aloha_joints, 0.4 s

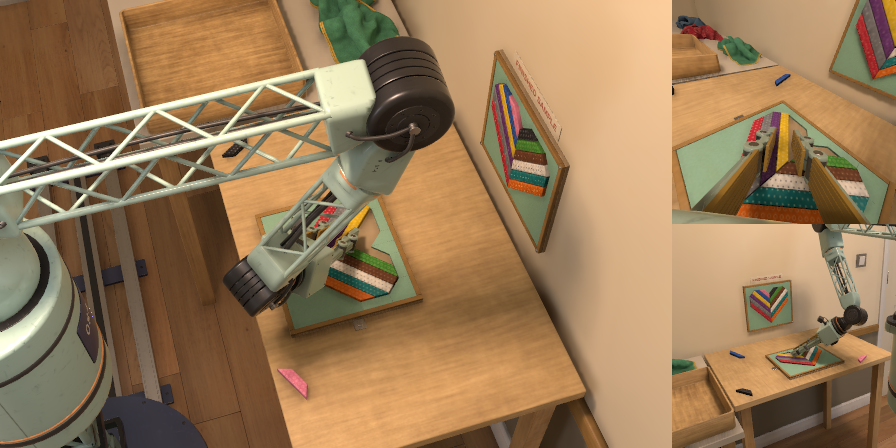R joints 6 79 137 -37 -82 -27, 635 141 851, 61 54 -58, 67 -74 1, 32. Torso joints 349. Camera 363 -850 2343, 15 56 -82, 95 -30 -3
[0.103, 1.386, 2.396, -0.651, -1.431, -0.479, 0.18, 0.349]

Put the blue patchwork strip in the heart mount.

[0.040, 1.330, 2.411, -0.593, -1.432, -0.407, 0.18, 0.349]
